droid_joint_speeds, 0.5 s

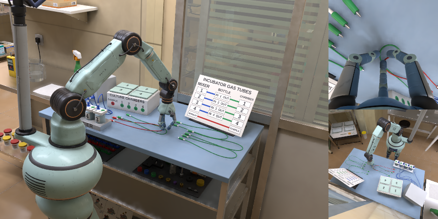R joints 22 43 94 3 40 -132, 497 -202 34, -1 0 -100, -31 95 0, 19, tips 0 -17 146, 15 9 146, -16 9 146. Torso joints 314. Base. Camera -963 -968 897, 80 43 -42, 49 -87 5

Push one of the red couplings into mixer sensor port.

[0.00, 0.05, -0.01, 0.00, -0.04, -0.11, 0.86, 0.000, 0.000, 0.000, 0.000, 0.000, 0.000, 0.000, 0.000, 0.000, 0.000, 0.000, 0.000, 0.000]
